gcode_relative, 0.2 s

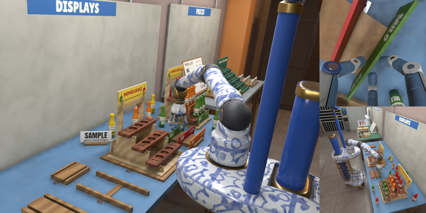R 470 -471 64, 0 0 -100, 100 1 0, 29, tips 0 -23 146, 20 11 146, -20 11 147. Base. Camera -145 1007 715, 42 -85 -32, -88 -47 9

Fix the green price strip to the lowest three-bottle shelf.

G91 G1 X-0.3 Y0.5 Z-1.2 A0.0 B0.0 C0.0 S29.1
